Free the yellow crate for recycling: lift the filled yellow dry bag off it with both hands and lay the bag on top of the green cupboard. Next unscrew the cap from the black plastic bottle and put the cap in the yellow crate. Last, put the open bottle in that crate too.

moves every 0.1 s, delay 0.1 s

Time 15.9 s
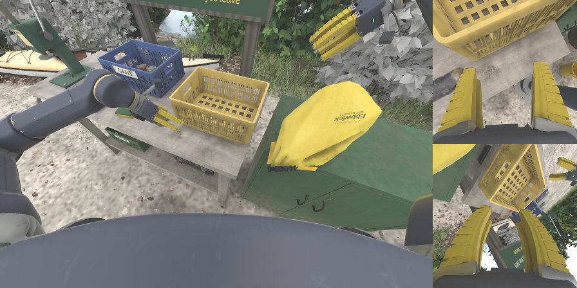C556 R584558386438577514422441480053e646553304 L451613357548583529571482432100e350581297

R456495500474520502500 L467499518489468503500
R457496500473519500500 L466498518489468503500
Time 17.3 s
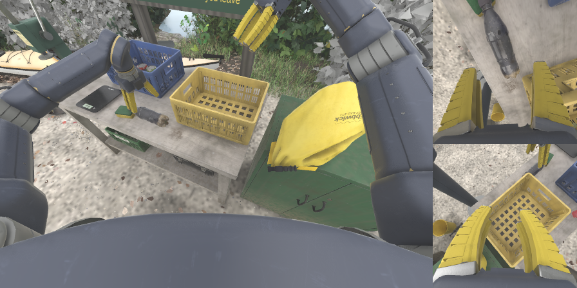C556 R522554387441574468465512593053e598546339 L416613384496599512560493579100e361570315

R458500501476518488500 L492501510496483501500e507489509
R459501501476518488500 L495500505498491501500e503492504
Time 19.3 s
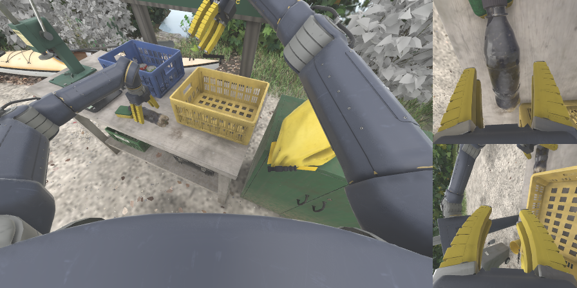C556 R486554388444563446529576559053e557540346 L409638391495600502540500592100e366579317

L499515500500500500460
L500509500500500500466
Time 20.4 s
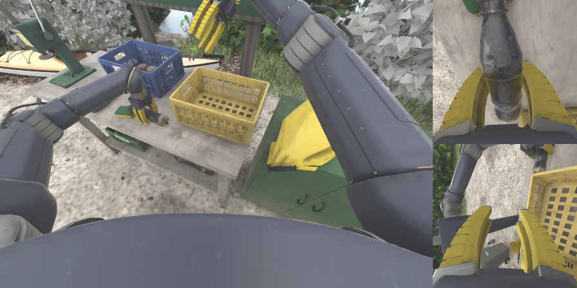C556 R486554388444563446529576559053e557540346 L409644391495600502540500592057e366582316

L511451494500501500500
L514445492501503500500
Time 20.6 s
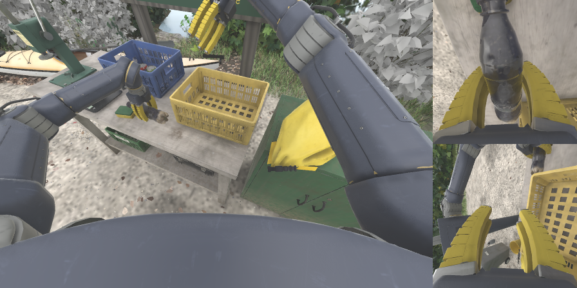C556 R486554388444563446529576559053e557540346 L411635390495600503540500592057e365578317

L516445491502506501500
L520452489504513501500
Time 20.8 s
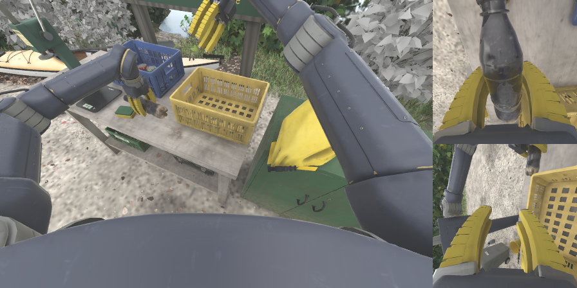C556 R486554388444563446529576559053e557540346 L414623388495600504541499591057e364571318

L523462488507520502500
L524474488509525503500
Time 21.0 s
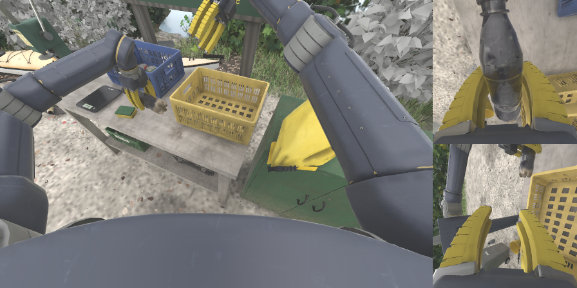C556 R486554388444563446529576559053e557540345 L418613386494600507549496587057e363566318

L523483489509527503500
L522488488509527502500
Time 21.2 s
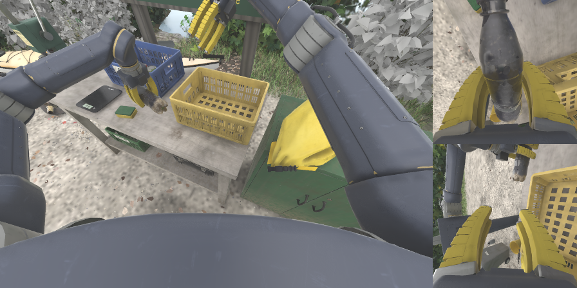C556 R486554388444563446529576559053e557540346 L423607383494599516564492576057e362562318

L521489489510526502500
L521490489510526502500
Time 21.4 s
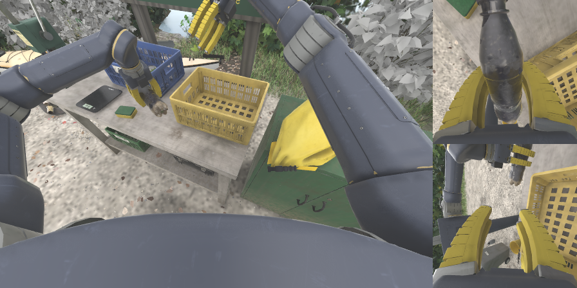C556 R486554388444563446529576559053e557540346 L428604381495597523578489561057e361561317

L522490489509527502500
L522490489509527502500
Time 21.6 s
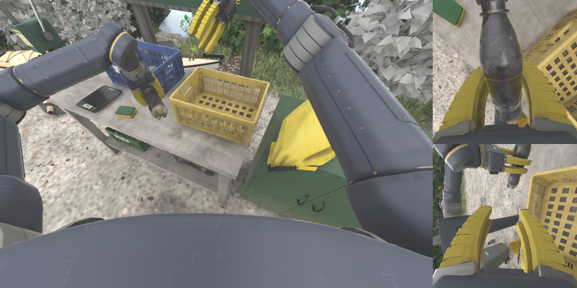C556 R486554388444563446529576559053e557540346 L432602378499595531589487544057e360561316

L522489489510526503500
L521489488510526503500
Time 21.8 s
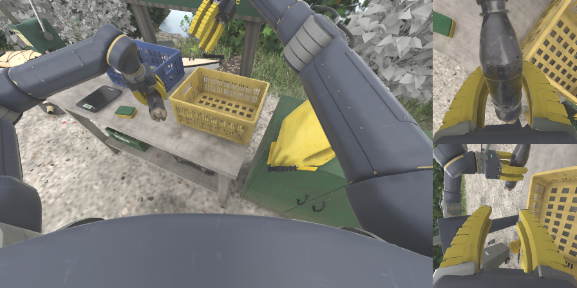C556 R486554388444563446529576559053e557540346 L437600376504593538596486524057e359561315

L521490488510527502500
L522490489510527502500
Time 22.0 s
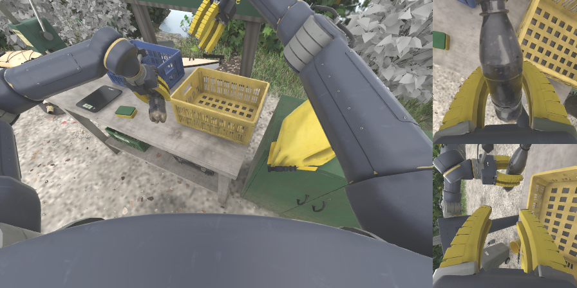C556 R486554388444563446529576559053e557540346 L440598374508590542599487510057e358560314

L522490489510527502500
L522490488509526502500
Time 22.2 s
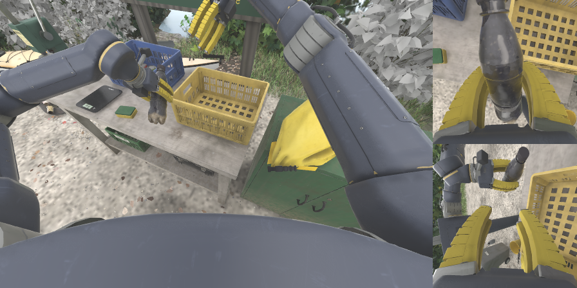C556 R486554388444563446529576559053e557540346 L446595371517586547598490483057e357561312

L521490488509526502500
L521490489509525503500
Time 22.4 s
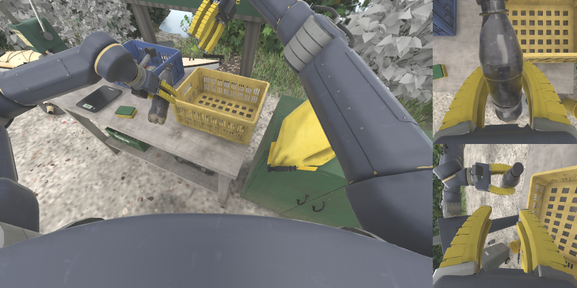C556 R486554388444563446529576559053e557540346 L451593368525583549593494464057e356561311

L519491490509524502500
L516493491507519501500
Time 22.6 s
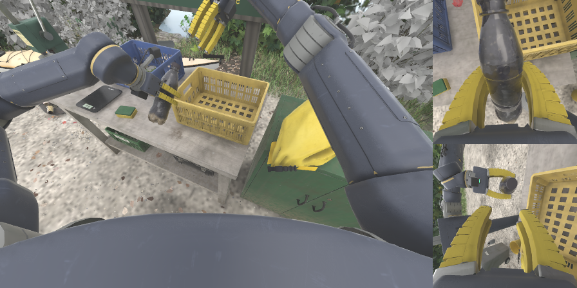C556 R486554388444563446529576559053e557540346 L454591367530581550587497451057e356561311

L510495494505513501500
R500500499 L506497497502507501500
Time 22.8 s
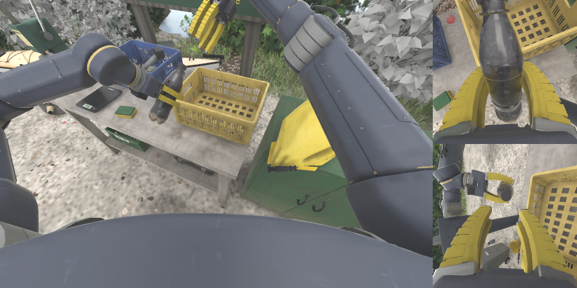C556 R486554388444563446529576559053e557540346 L458590364537579549578502437057e355561310

L502499499
R500500500
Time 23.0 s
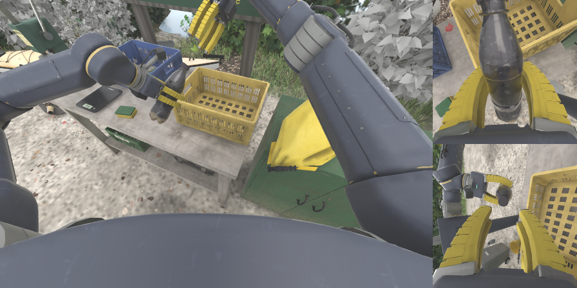C556 R486554387444563446529576559053e557541346 L460589363541578548572505431057e355561310

hold
hold
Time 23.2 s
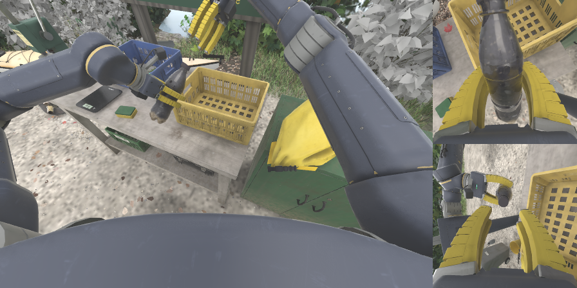C556 R486554387444563446529576559053e557541346 L460589363541578548572505430057e355561310

R494506494496505496500e502514501
R488513488490511490500
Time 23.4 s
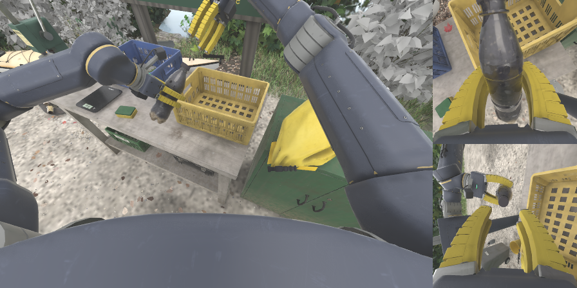C556 R486554387444563446529576559053e557541346 L460589363541578548572505430057e355561310

R482520482486515487500
R479522479486515487493
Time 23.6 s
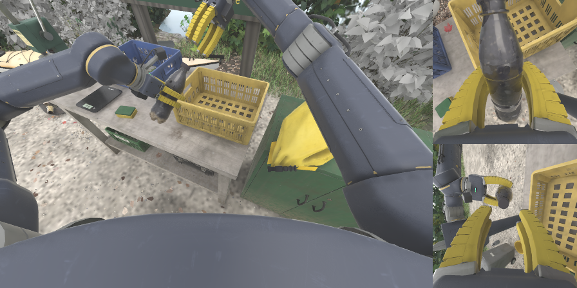C556 R483557385444563446538577551053e558546346 L460589363541578548572505430057e355561310

R481521481490511491500
R484517485495505495500
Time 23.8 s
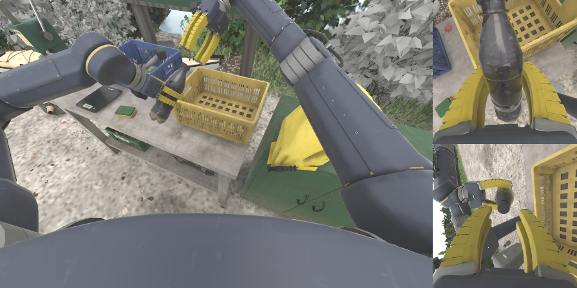C556 R480561382444563446548577541053e559553346 L460589363541578548572505431057e355561310

R488514488
R491510491500500500460
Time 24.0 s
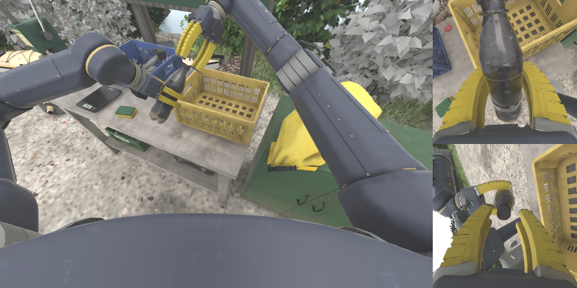C556 R475566377444563446556577532049e558559346 L460589363541578548572505431057e355561310

R495506495500500500460
R498501498500500500460
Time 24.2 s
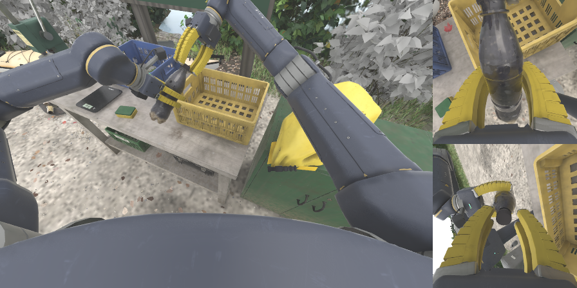C556 R473568375444563446556576532041e558562346 L460589363541578548572505431057e355561310

R500500500
hold
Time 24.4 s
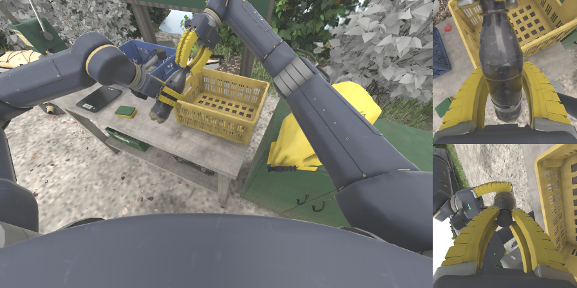C556 R473568375445563446556576532020e557562346 L460589363541578548572505430057e355561310

L500499500500500499500
hold
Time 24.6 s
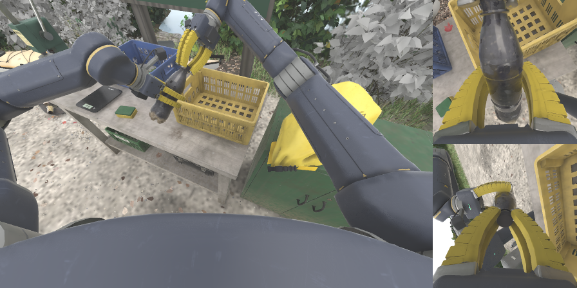C556 R473568375444563446556576532018e558562346 L460589363540578548572506431057e355561311

hold
R500501500507492507500
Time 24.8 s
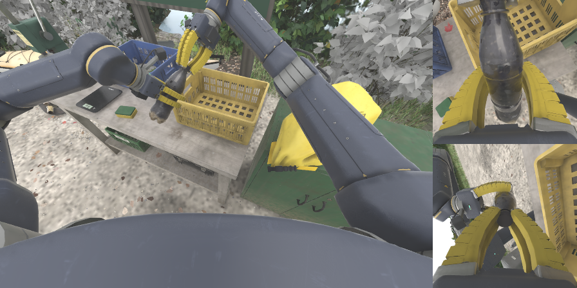C556 R473568375444563446556576532017e558562346 L460589363541578548572505431057e355561310

R500501500515483515500
R500500500523474522500
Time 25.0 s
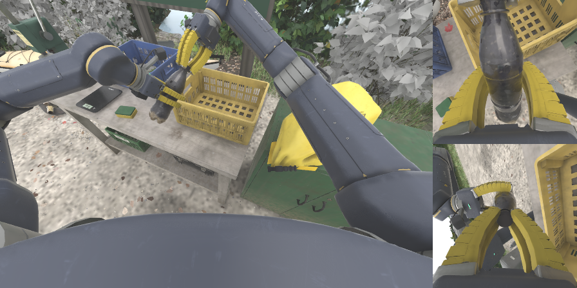C556 R473568375444563446552577536017e558562346 L460589363540578548572506431058e355561310

R500500500528469527500
R500500500530466529500
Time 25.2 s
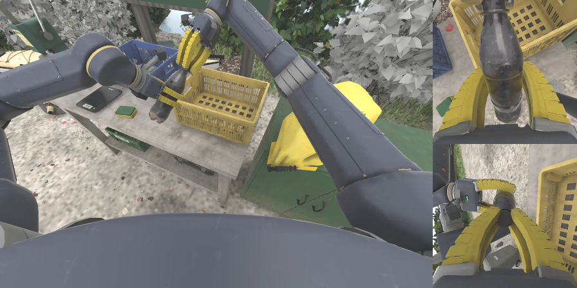C556 R473568375444563446539577550017e558561346 L460589363540578549572506431058e355561310

R500500500530466529500 L500500500
R500500500530467528500
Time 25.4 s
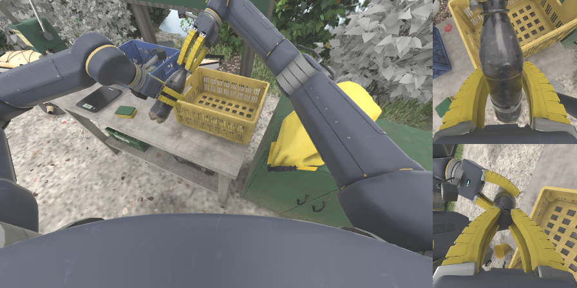C556 R473568375444563446500565576017e559560346 L460589363541578548572505430057e355561310

R500500500530467529500e501499500
R500500500529466529500e500499500
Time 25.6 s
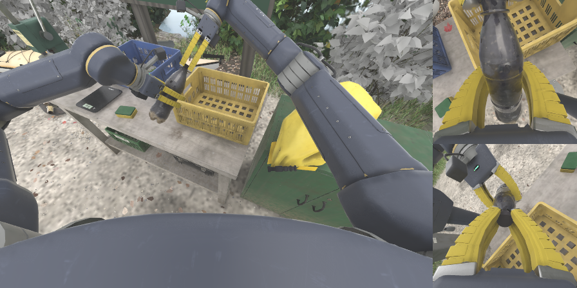C556 R473568375444563446469544584017e560559346 L460589363541578548572505430057e355561310

R500500500529466528500
R500500500530466529500
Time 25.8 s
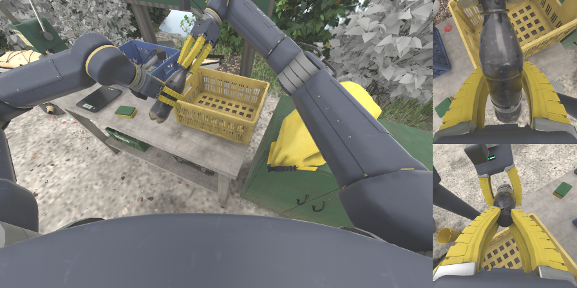C556 R473568375444563446448524582017e560559346 L460589363541578548572505431057e355561310

R501500500530467529500
R501500500529467529500
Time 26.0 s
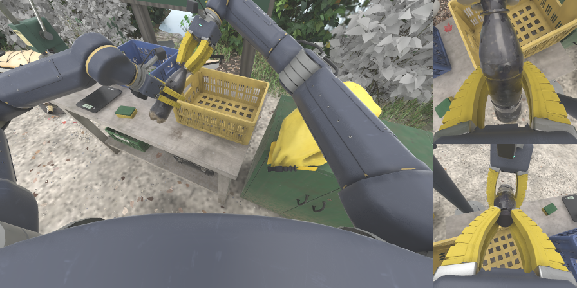C556 R473568375444563446424487563017e560558346 L460589363541577548572505431057e355561310

R501500500529466528500
R500500500530466528500
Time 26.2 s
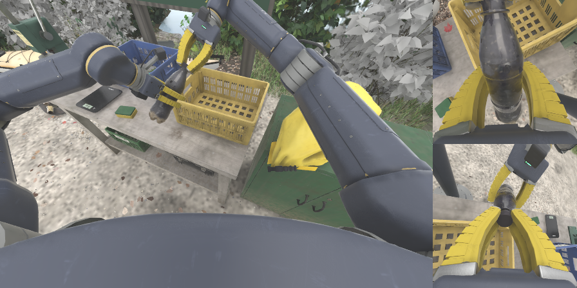C556 R473568375444563446417458537017e561557346 L460589363541578548572505430057e355561310

R500500500530466529500
R501500500529466529500
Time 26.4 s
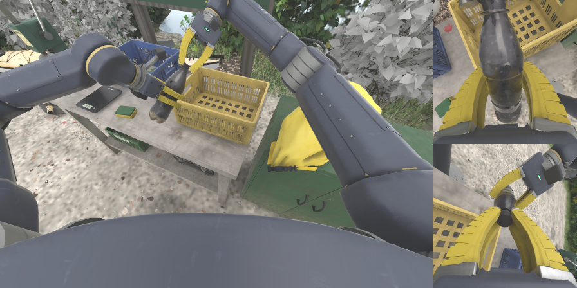C556 R473568375444563446423437506017e562556346 L460589363541578548572505431057e355561310

R501499500529466528500
R500500500530467528500
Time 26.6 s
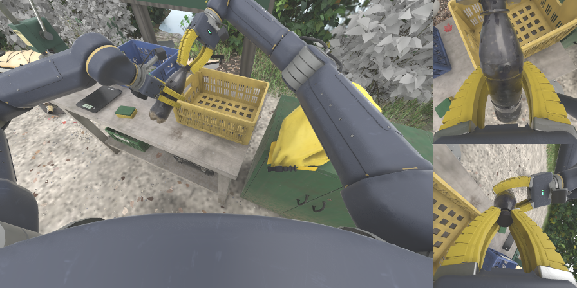C556 R473568375444563446440424473017e562555346 L460589363541578548572505430057e355561310

R500500500530467529500e500501500
R501500500529466529500e499501500
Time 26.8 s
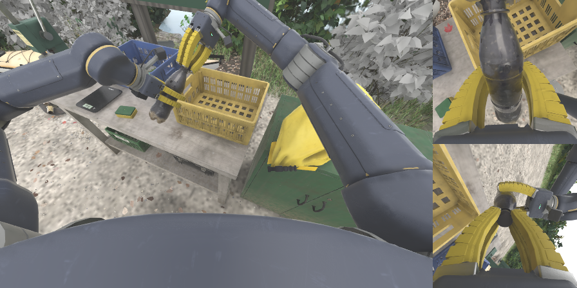C556 R473568375444563446466424445017e562554346 L460589363541577548572505430057e355561310

R500500501529466529500
R500499500530466529500
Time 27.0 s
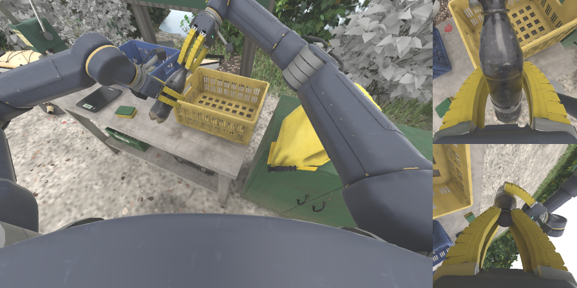C556 R473568375444563446498434425017e562555346 L460589363541578548572505430057e355561310

R501499500530466529500
R501500500530466528500
